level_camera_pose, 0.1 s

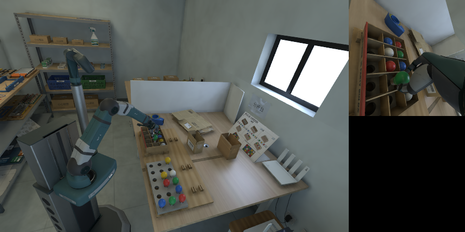R -77 871 1126, 11 99 -6, 45 0 89, 25, tips 15 19 124, 15 73 125, 6 45 63. Base. Camera 1761, 5 51 86, 100 -10 0
R481718531511599494545500589025t500500500i500500500m500500500 B500500500

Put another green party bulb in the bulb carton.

R481719531511599495545500589009t501509499i502492498
